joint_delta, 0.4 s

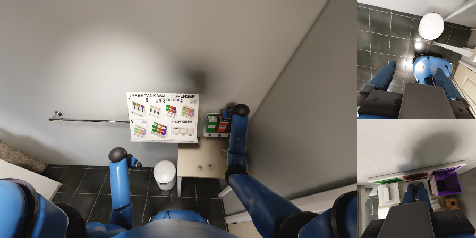R joints 10 28 95 6 -89 -8, 686 -302 324, 57 0 -82, 0 -100 0, 13. L joints 17 -8 121 2 -107 -16, 379 301 167, 10 0 -99, 0 -100 0, 94. Torso joints 801. Base. Camera 104 5 927, 68 2 -73, 3 -100 0

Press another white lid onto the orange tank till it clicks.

R502492466502528495487 L493506496497496506500 T498 B500500500
